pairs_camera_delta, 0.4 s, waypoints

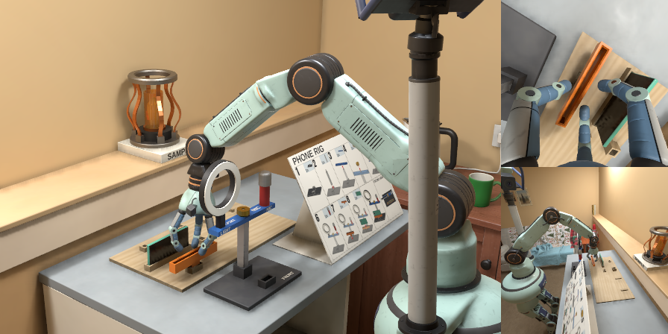R -146 199 1735, -14 97 18, -80 -22 57, 47, tips 0 -31 146, 27 16 147, -27 16 146. Base. Camera 1719, 1 -94 -34

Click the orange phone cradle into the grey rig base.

position x=-1 y=+20 z=+7 rotation rx=+0.4 ry=+0.0 rz=-0.1 grip=-26 thumb thumb_x=+0 thumb_y=+16 thumb_z=-4 index index_x=-19 index_y=-10 index_z=-6 middle middle_x=+18 middle_y=-10 middle_z=-6
